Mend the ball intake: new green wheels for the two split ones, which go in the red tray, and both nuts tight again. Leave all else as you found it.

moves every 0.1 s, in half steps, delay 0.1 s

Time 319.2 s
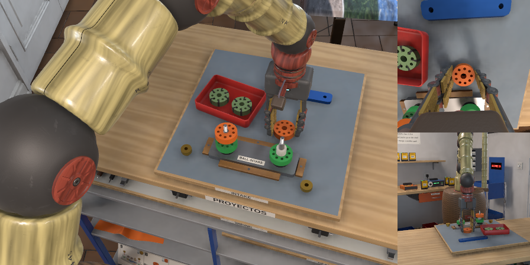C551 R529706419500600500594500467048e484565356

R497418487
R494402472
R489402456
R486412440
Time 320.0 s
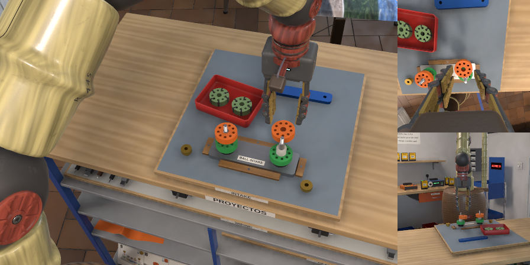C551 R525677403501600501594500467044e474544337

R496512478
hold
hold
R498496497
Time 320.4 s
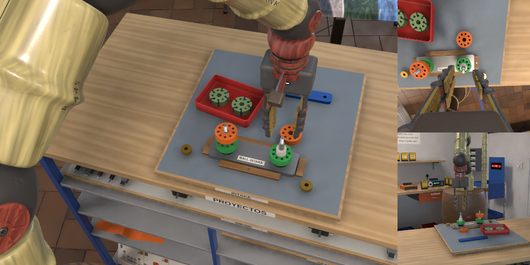C551 R524679398500600500594500467040e473543335

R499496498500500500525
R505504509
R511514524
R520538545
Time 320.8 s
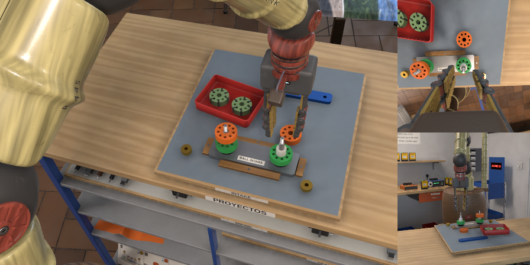C551 R525680398500600500594500467040e474543336

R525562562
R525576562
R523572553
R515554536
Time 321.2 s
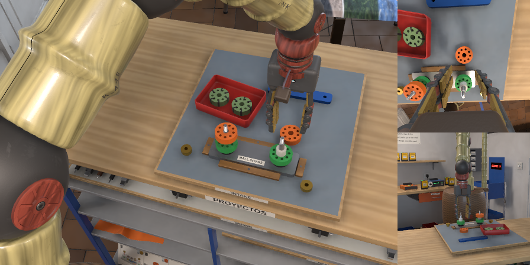C551 R529691409499600499594500467055e480554347

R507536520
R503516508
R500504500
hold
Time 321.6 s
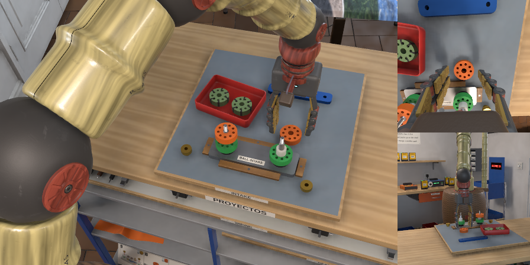C551 R532700415500600499594500467065e484561352

R499498498
hold
R500508500
R500518500
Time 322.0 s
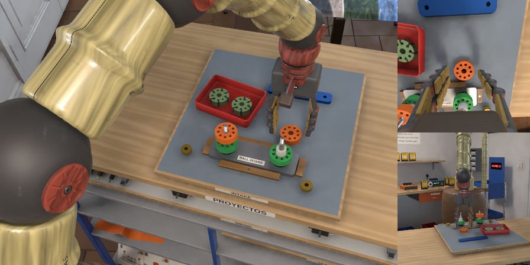C551 R532700415500600500594500467065e484561353

R500526500
R500522500502500499476
R499514498
R498506497
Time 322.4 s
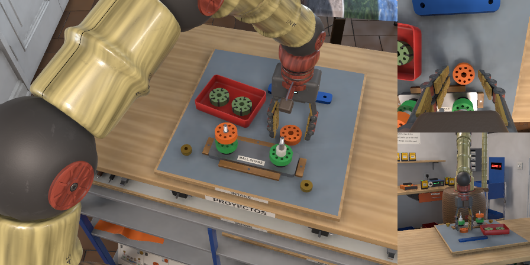C551 R532705416500600500594500467065e485564354

hold
hold
hold
hold
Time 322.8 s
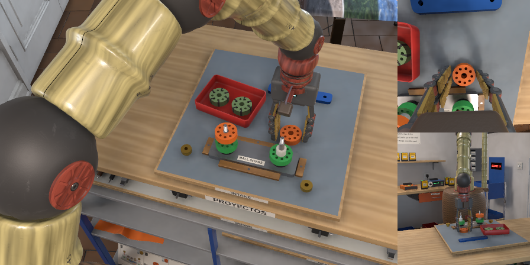C551 R532707415500600500594500467053e486564354

hold
hold
R499484498500500500492
R499470498
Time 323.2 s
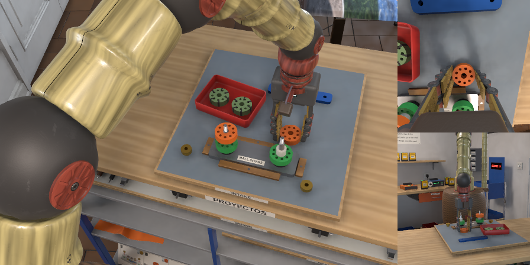C551 R532707415500600500594500467048e486564354

R498442497
R495420491
R492400483500500500504
R487400470
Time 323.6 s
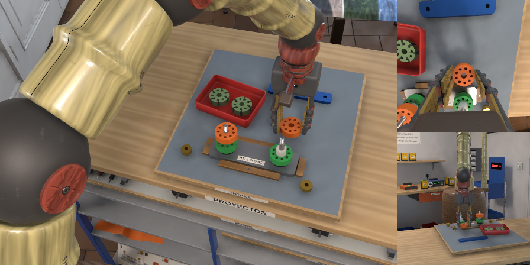C551 R532697415501600501594500467047e483558351

R479412453
R472430441
R471460436
R472488441
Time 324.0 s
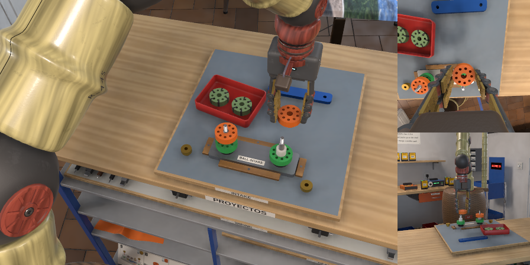C551 R528679406501600501594500467048e476546340

R480510455
R488514474
R496508488
hold
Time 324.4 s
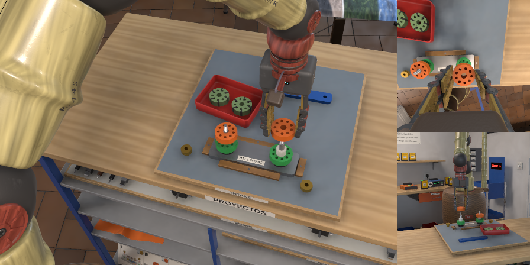C551 R524679397500600501594500467048e473543335

hold
hold
hold
R499514498
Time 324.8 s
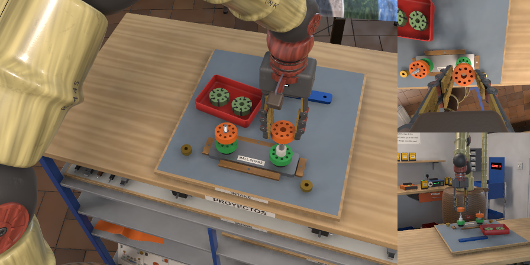C551 R524680397500600500594500467048e473543335

R500532500
R499540498
R499532498
R499516498
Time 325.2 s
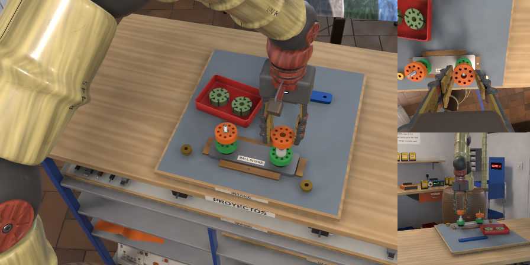C551 R524686397500600500594500467048e475545337

hold
R499498498
hold
hold
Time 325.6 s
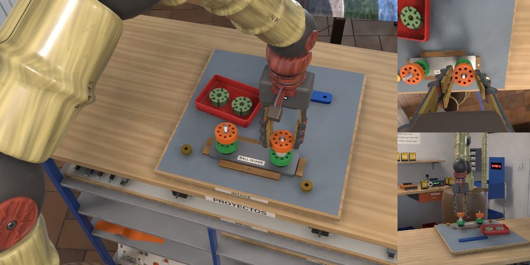C551 R524688397500600500594500467048e475546338

hold
R499508498
R499520498500500500517
R499518498
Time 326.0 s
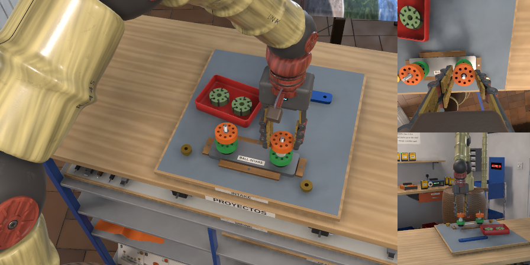C551 R524690397500600500594500467048e476547338

R499508498
hold
hold
hold
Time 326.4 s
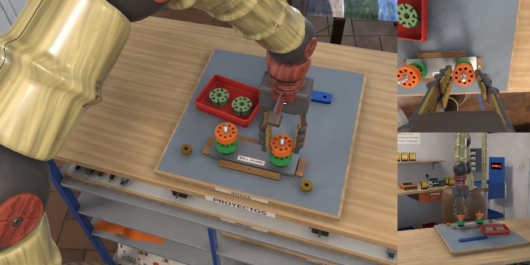C551 R524692397500600500594500467054e477548339

hold
hold
hold
R499476498
R500456503500496500481
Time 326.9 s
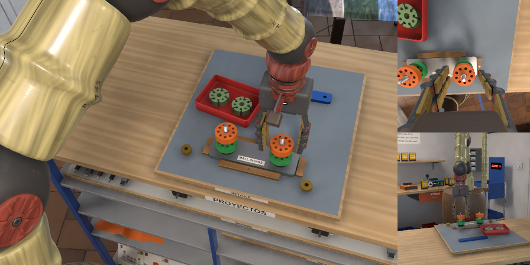C551 R524692397500600500594500467065e477548339

R508450524500482500500
R517466548500464500500
R529490584500440500500
R538514605500422500500
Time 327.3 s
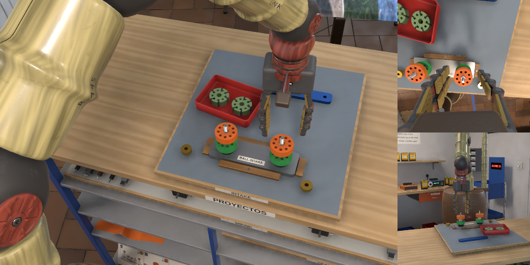C551 R526684404500600500599500483060e476547340

R541532615500412500500
R539538614502412499500
R537540608502412499500
R535542604503412498500
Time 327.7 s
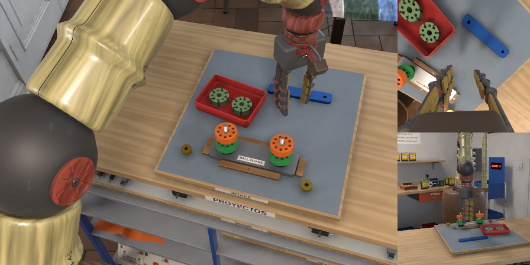C551 R534691428499600499590501543046e483560355

R532542591503410498500
R527540578503414498500
R519532554502428499500
R512524531502448499500
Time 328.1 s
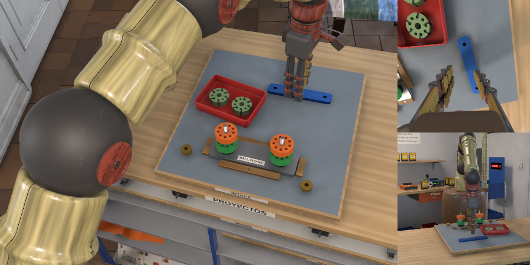C551 R540700446500600499549501587046e489578368

R505510514503472498500
R501500502504490499500
hold
R500496497500500500500
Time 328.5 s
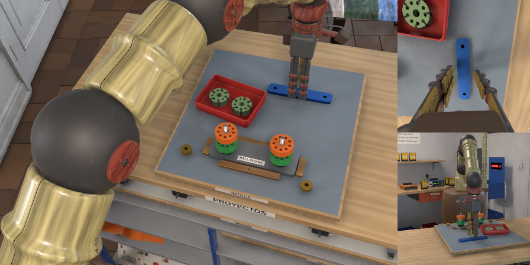C551 R541702449500600500533500595046e490583371

hold
hold
R499508498
R498514497
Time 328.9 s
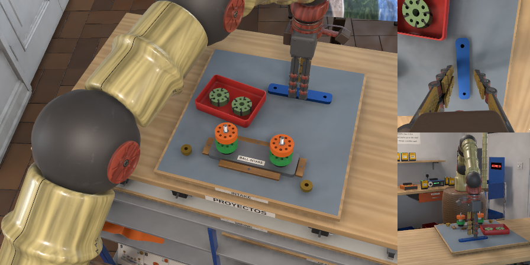C551 R542702449500600500532500595046e490584371

R498520497
R499514498502500499476
R500508497
R500502497
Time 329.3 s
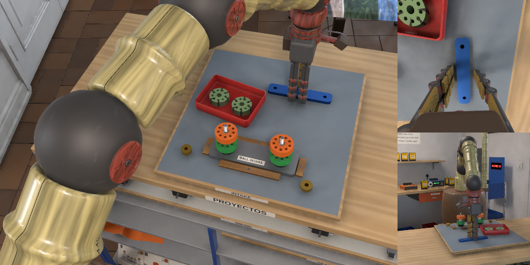C551 R542707449500600500532500595046e490586372

hold
hold
hold
hold
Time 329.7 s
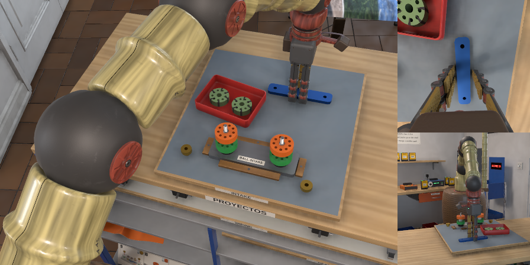C551 R542707449500600500532500595036e491586372

hold
hold
R498484497
R496470495
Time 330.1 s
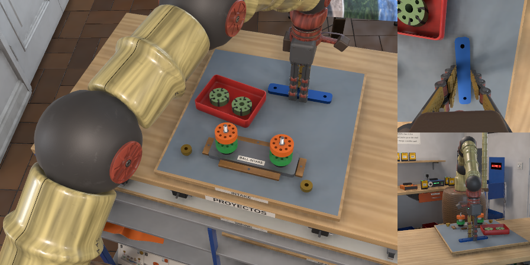C551 R542707449500600500532500595030e491586372

R490444487500500500490
R479424473
R464418450
R451424429
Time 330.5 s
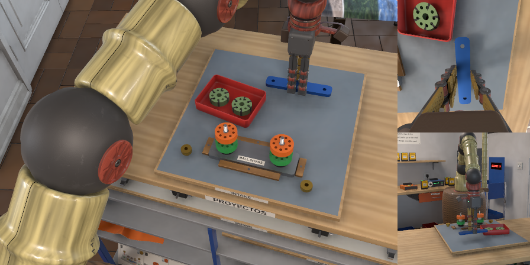C551 R539696446501600501533499595029e488578368

R441440417
R440450415
R437462412497502502500
R436468410
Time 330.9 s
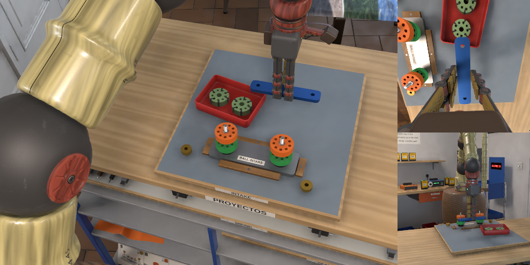C551 R528685429501600501533499595029e480559356

R435474409
R436478410
R442484421
R453492435
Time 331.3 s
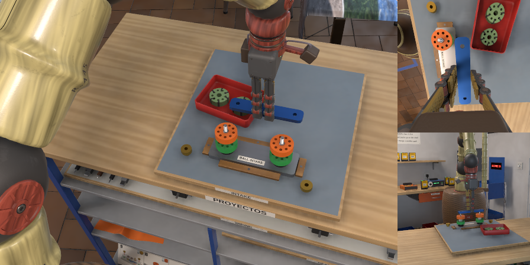C551 R515680411501600501533499594029e471546343

R467500454
R480506470
R491502485
R497498492
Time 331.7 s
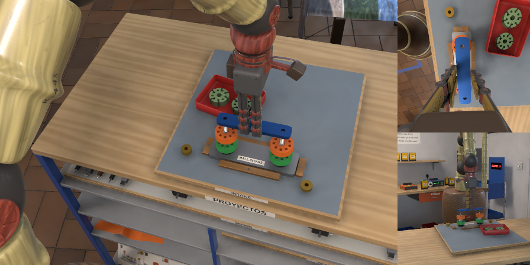C551 R509681403500600500533500594029e466542337

hold
hold
R500510497
R500522497
R500520497
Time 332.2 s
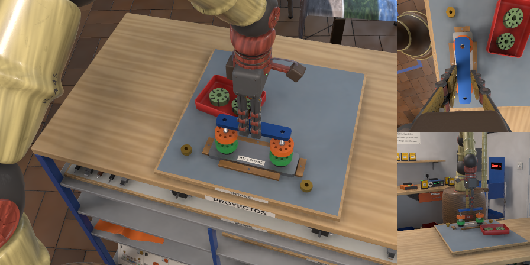C551 R509681402500600500533500594029e466542337

hold
hold
hold
hold
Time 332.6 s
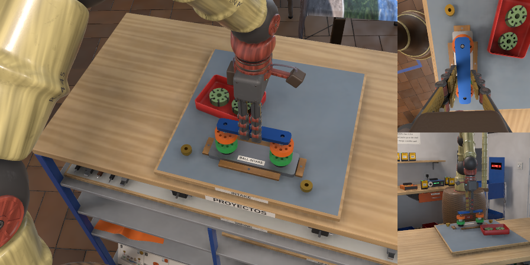C551 R509684402500600500533500594029e467543338

R499508498
R499520498500500500517
R499520498
hold
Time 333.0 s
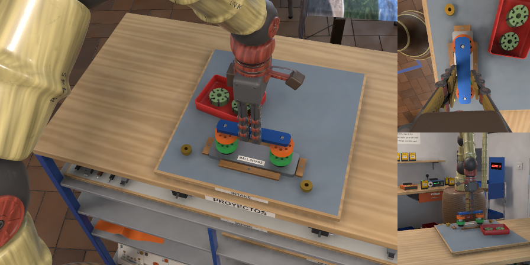C551 R509686402500600499533500594029e468544339

hold
R500496497
hold
hold
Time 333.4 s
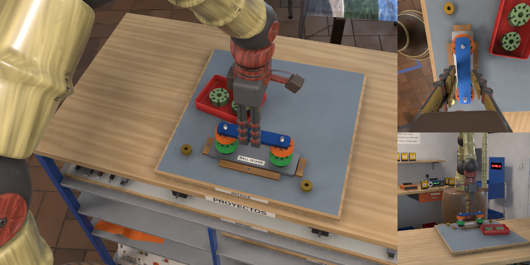C551 R509688402500600500533500594039e468545340

hold
hold
R499480498
R501462494502500499494
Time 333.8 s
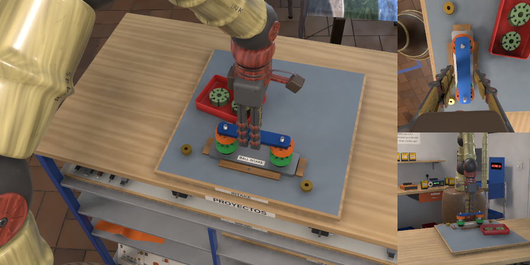C551 R509688402500600500533500594046e468545340

R515446483502504499500
R533448464500508500500
R558464448501512502500
R573492434498514501500
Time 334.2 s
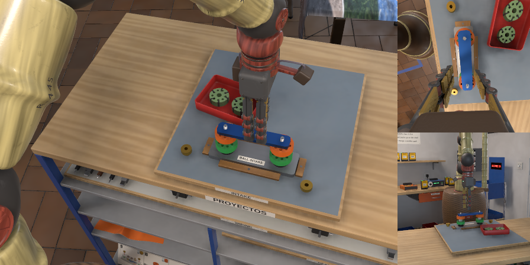C551 R514678398501600500537499593045e467540334

R578518430498516501500
R574538433500516500500
R562556442499516498500
R549568452499516498500
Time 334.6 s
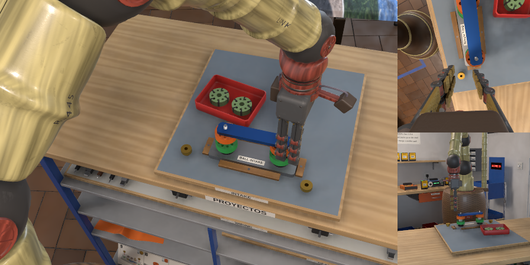C551 R529683385499600501547500588040e474542330

R531570468499516498500
R518564481500516497500
R507548492500512497500
R499532496500508497500
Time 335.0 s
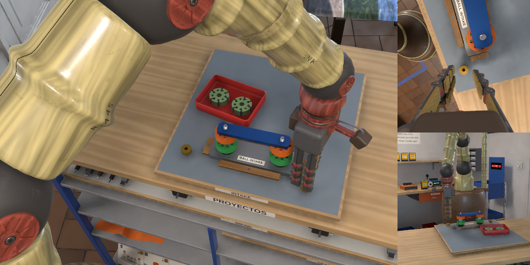C551 R536697380499600500556500583040e483549332

R498514497499506498500
R497502500
hold
hold
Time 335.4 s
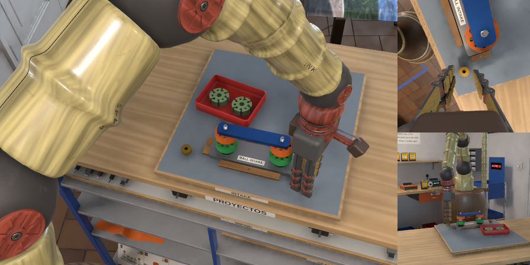C551 R536700379500600500559500581040e485551334

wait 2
R499510498
R499522498
R497528500
R497524500502500499478
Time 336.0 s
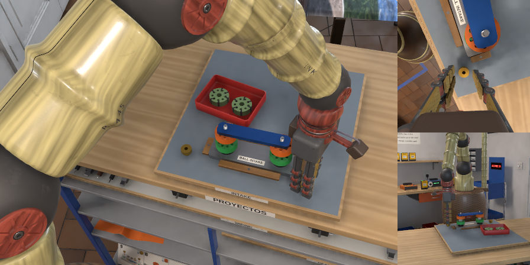C551 R536702379500600500559500581040e486553335

R496514498
R498504497
R499498498
hold
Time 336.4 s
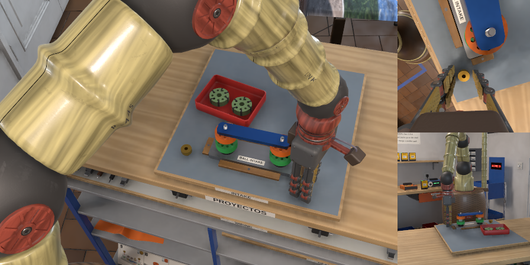C551 R536706379500600500559499581040e487554336

hold
hold
hold
hold
hold
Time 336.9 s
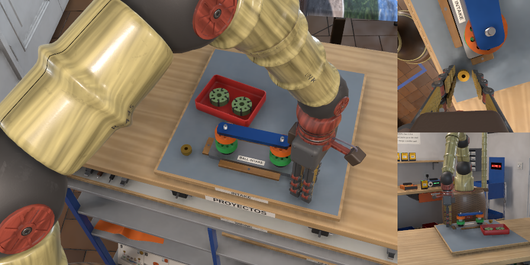C551 R536707380500600500559499581035e487555336

hold
hold
R497486500
R497470500500496500493
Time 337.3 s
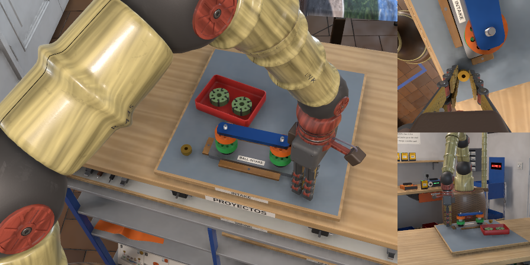C551 R536707379500600500559499581024e487555336

R495442504500482500504
R489420509500464500500
R483404521500440500500
R476400534498422501500
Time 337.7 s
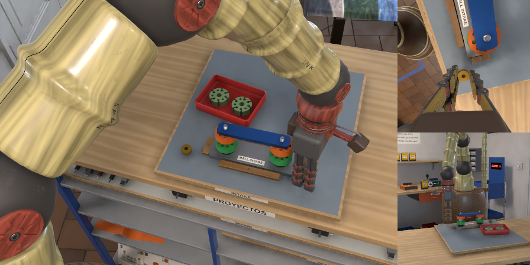C551 R535697380500600501549499587023e483549333

R468406547498412501500
R466418554500410500500
R465434552500410500500
R469450544500414500500
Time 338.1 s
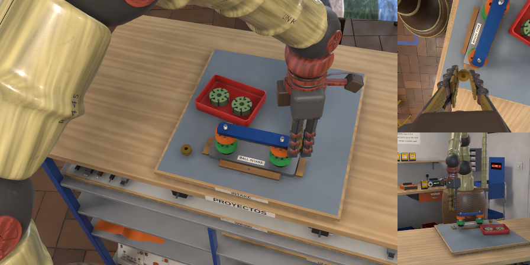C551 R529679389500600500492500600023e474541330

R476472534500430500500
R483488523500448500500
R490498510501472502500
R497498502501490502500
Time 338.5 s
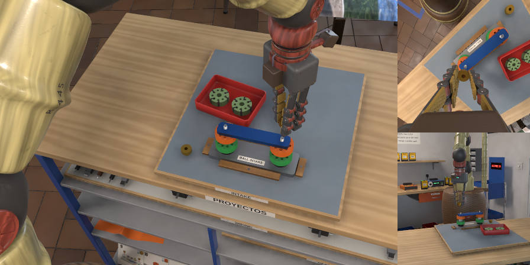C551 R524672397501600500445500584023e471540332

hold
hold
R499510498
R499524498
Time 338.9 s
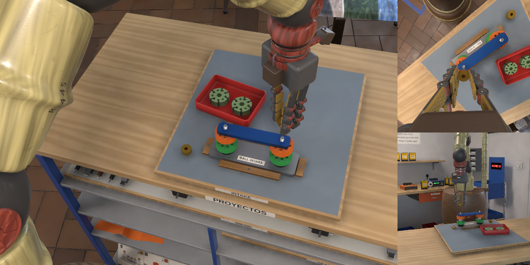C551 R524673397500600500441500581023e471540332

R499540498
R499542498
R499536498
R499524498
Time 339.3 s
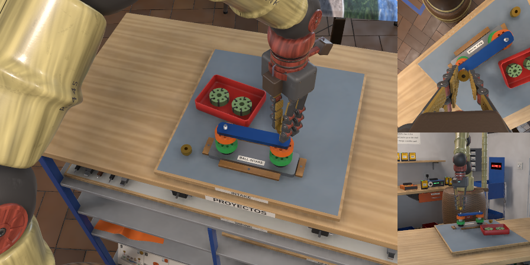C551 R524680397500600500441500581023e473543335

R498512497
hold
hold
hold
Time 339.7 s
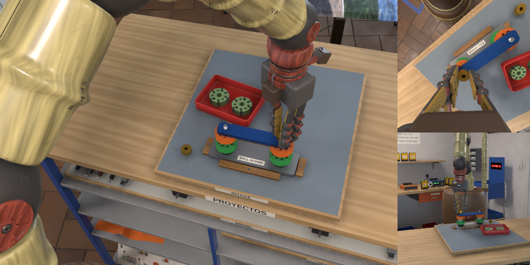C551 R524684397500600500441500581023e474545336

R499496498500548500500
R499498498500598500500
R499498498500626500500
R499498498500626500500
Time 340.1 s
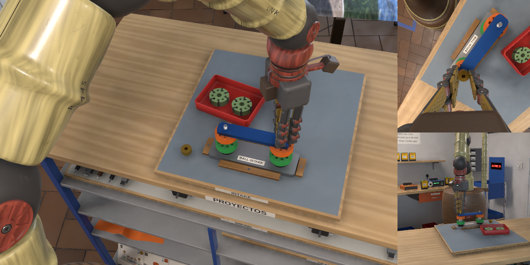C551 R524684397500600500481500598023e474545336

R499498498500626500500
R498498497500628500500
R498498497501628502500
R499498498501628502500
